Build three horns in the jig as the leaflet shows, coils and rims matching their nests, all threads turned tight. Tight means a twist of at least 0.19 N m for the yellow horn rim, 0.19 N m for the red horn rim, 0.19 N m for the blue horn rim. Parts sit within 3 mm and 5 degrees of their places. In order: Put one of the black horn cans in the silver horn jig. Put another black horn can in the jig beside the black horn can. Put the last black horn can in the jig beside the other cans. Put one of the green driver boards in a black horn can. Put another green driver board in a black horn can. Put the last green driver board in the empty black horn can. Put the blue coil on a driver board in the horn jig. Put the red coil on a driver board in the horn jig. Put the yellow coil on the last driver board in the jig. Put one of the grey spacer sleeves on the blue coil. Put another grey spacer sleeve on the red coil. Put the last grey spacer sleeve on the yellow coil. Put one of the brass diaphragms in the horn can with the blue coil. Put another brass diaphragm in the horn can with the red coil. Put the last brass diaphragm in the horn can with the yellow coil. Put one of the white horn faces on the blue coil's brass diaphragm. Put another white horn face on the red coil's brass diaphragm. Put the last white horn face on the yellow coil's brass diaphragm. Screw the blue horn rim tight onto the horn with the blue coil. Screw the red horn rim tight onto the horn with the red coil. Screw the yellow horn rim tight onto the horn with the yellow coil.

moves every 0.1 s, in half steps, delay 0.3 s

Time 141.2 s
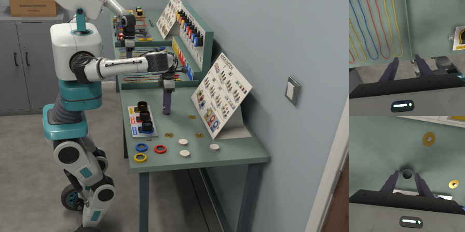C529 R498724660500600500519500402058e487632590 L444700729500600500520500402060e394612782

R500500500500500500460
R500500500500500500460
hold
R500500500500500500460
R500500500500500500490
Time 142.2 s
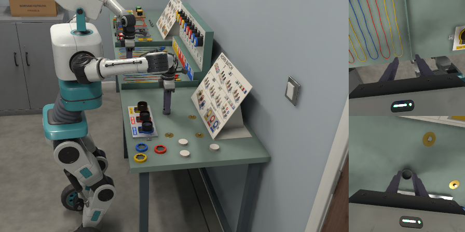C529 R498724660500600500519500402040e488633590 L444700729500600500520500402060e394612782

R452440499e486460491
R423460498
R412480499
R414494500
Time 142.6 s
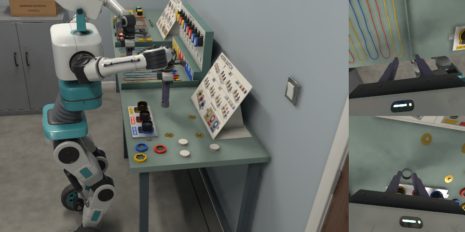C529 R495713661500600500519500402040e486628588 L444700729500600500520500402060e394612782

R427502500
R442502499
R456504501e497488510
R467506500
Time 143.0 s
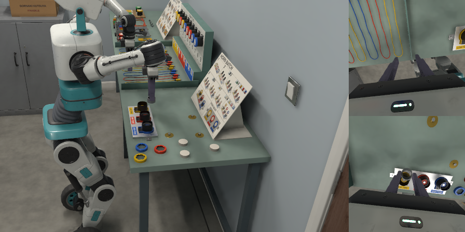C529 R477709660501600500519500402040e484622588 L444700729500600500520500402060e394612782

R482508499
R493508500
hold
hold
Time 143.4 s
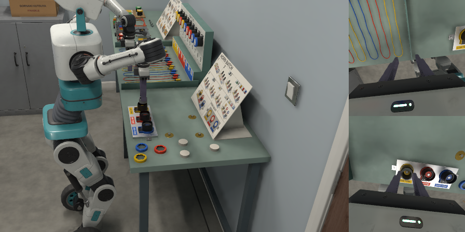C529 R468710660500600500519500402040e483620590 L444700729500600500520500402060e394612782

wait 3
R500502500
R500506497
R500508497
R502510499
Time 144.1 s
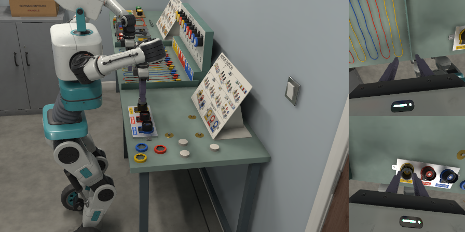C529 R467711660500600500519500402040e484621590 L444700729500600500520500402060e394612782

R500510500
R500510500
R500510500
R500510500
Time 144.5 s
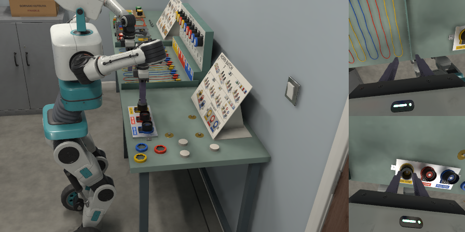C529 R468713660500600500519500402040e484622590 L444700729500600500520500402060e394612782

R500510500
R498510501
R500508500500502500510
R500504500
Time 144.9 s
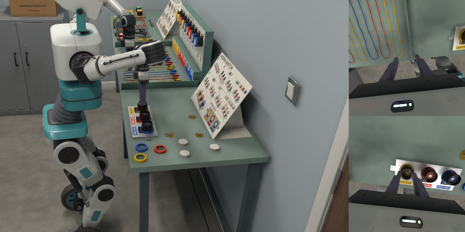C529 R468715660500600500519500402040e484623591 L444700729500600500520500402060e394612782

R500500500500500500500
R500500500
hold
hold
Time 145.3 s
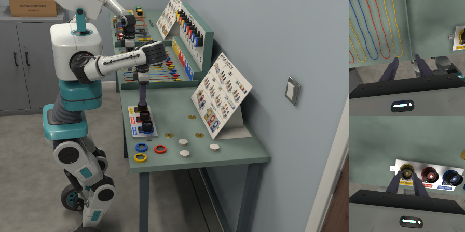C529 R467716660500600500518500402040e485623591 L444700729500600500520500402060e394612782

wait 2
R504488495
R509478486500500500482
R525480463
R542490440
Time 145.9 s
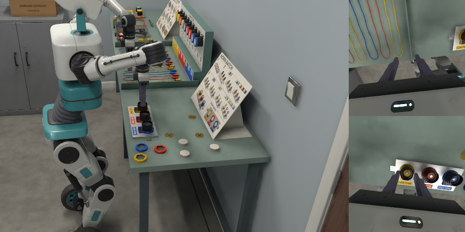C529 R467716660500600500519500402050e485624591 L444700729500600500520500402060e394612782

R553496424e475512411
R558500418e468514411
R559500415
R560500414
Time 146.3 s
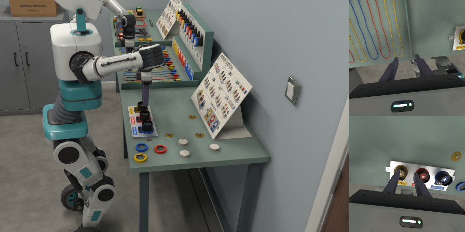C529 R473713652500600500519500402038e482624581 L444700729500600500520500402060e394612782

R560502414
R559502415
R557504419e464518452
R553506427
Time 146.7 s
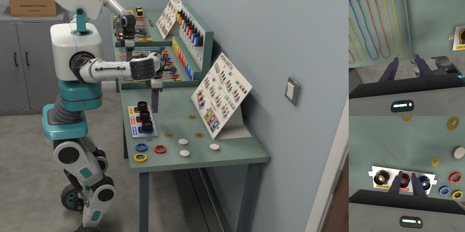C529 R486712634499600501519501402032e474629561 L444700729500600500520500402060e394612782

R542516440499498498500
R531526454
R519530473
R510528487
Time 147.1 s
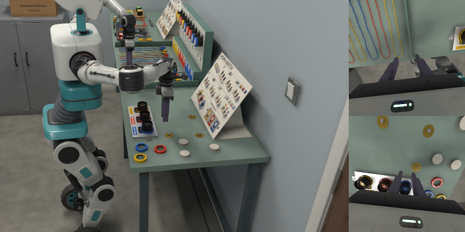C529 R498713617499600501519501402032e466634549 L444700729500600500520500402060e394612782

R505520496
R502510499
R498506501
R498502501
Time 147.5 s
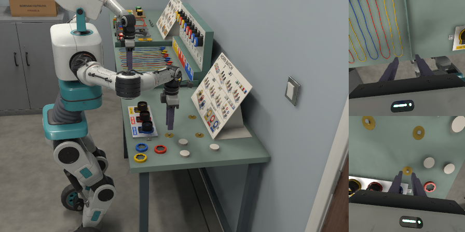C529 R503719610499600500520500402032e464638547 L444700729500600500520500402060e394612782

hold
hold
hold
R500512500
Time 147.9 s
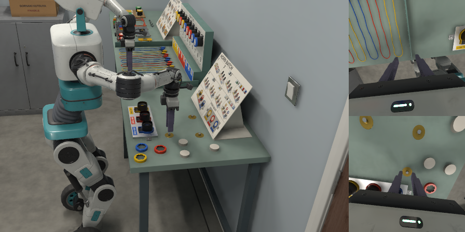C529 R503721610500600500520500402032e464638547 L444700729500600500520500402060e394612782

R500524500e504514502
R500530500e504520499
R500528500e504510502
R500520500e504502505
R500510500e501504502
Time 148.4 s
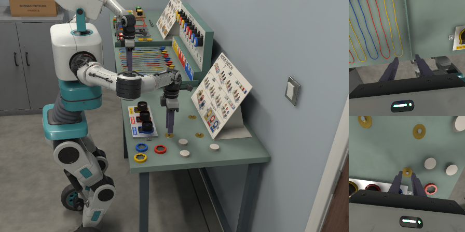C529 R503723610500600500520500402032e465640547 L444700729500600500520500402060e394612782

R500504500
hold
hold
R500500500500500500468
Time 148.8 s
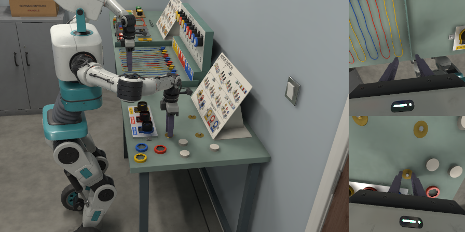C529 R503728610500600500520500402032e466641547 L444700729500600500520500402060e394612782

hold
hold
hold
hold
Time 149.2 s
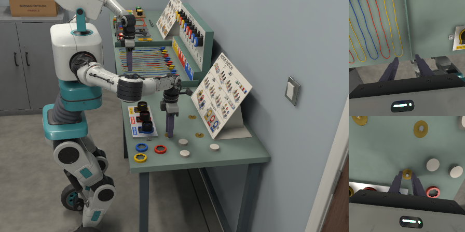C529 R503728610500600500520500402032e466641547 L444700729500600500520500402060e394612782

hold
R500498500
R500488500
R498474501
R494454502
R486438501
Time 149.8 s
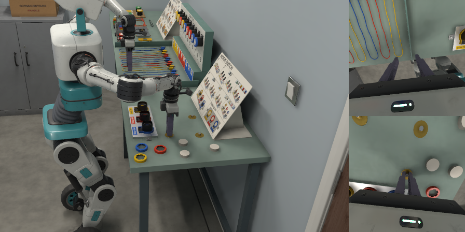C529 R503728610500600500520500402011e466641547 L444700729500600500520500402060e394612782

R459440506
R436452511
R425474514498502501500
R427492513
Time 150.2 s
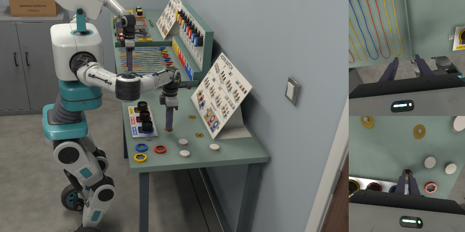C529 R501719610500600500520500402011e463640546 L444700729500600500520500402060e394612782

R437502510
R449504509
R462506506
R474506505e496496495
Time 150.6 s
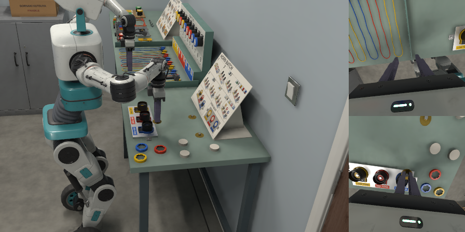C529 R486712613501600500519499402011e460640543 L444700729500600500520500402060e394612782

R485506504
R494506502
hold
hold
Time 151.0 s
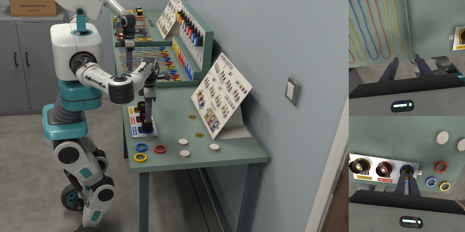C529 R477713614500600500519500402011e459640542 L444700729500600500520500402060e394612782

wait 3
R500502500
R500506497
R500508497
R502510499
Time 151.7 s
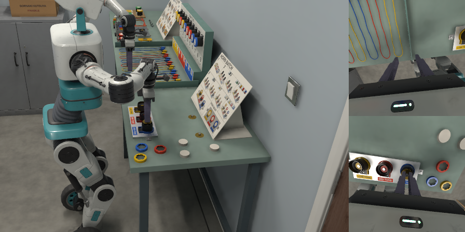C529 R477714614500600500519500402011e459640542 L444700729500600500520500402060e394612782

R502510499
R500510500
R500508500
R500508500
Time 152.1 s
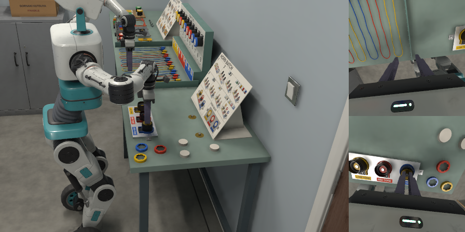C529 R477716614500600500519500402011e459641542 L444700729500600500520500402060e394612782

R500508500500500500510
R500504500500500500503
hold
hold
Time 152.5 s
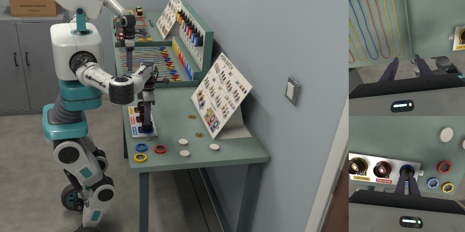C529 R477718614500600500519500402011e459641542 L444700729500600500520500402060e394612782

hold
hold
hold
hold
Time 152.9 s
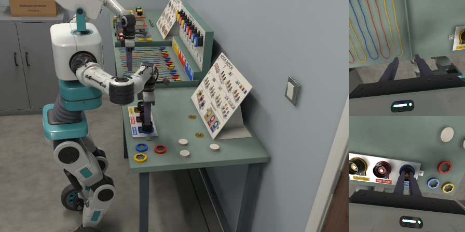C529 R477718614500600500519500402014e459641542 L444700729500600500520500402060e394612782

R500490500
R504480499
R526474501
R552476498500500500518
R582484498
R599494498e528482527
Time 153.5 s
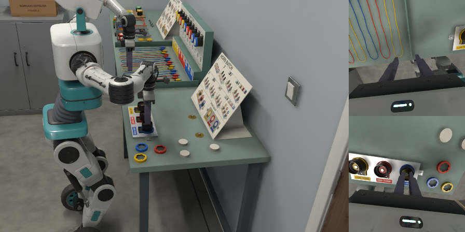C529 R477716614500600500519500402014e459641541 L444700729500600500520500402060e394612782

R609502498e534478535
R612502498
R610500497
R609502498
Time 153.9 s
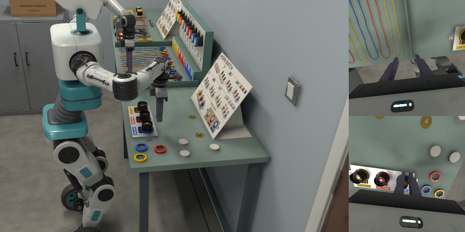C529 R493712613499600500519500402022e463638545 L444700729500600500520500402060e394612782

R606504497
R600506499
R584514499e534502547
R563526497e527506539
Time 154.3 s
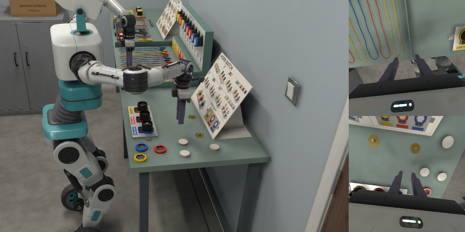C529 R517712613499600500519500402032e471636555 L444700729500600500520500402060e394612782

R539532498e515510524
R522530499
R510522500
R503514500
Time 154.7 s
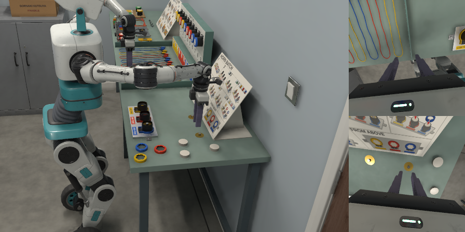C529 R535716612499600500519500402032e479636565 L444700729500600500520500402060e394612782

R500506500
hold
hold
hold
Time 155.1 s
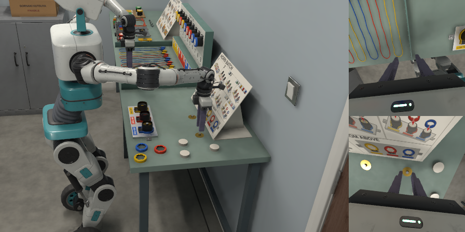C529 R538721612500600500519500402032e480639567 L444700729500600500520500402060e394612782

hold
R500512500
R499524498
R497530500
R498528501
